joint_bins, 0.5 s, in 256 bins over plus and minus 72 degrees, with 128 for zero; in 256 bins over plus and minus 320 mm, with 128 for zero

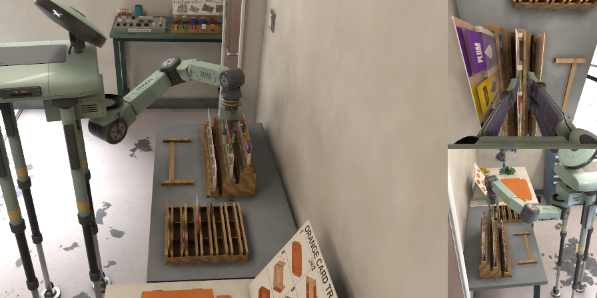R joints -39 109 72 102 67 102 31, 665 -130 194, 0 0 -100, -99 17 0, 16. Torso joints 608. Base. Camera 222 -1566 1108, 24 81 -54, 97 -26 4

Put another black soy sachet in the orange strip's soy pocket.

153 134 133 130 123 121 102 35 128 128 128 128
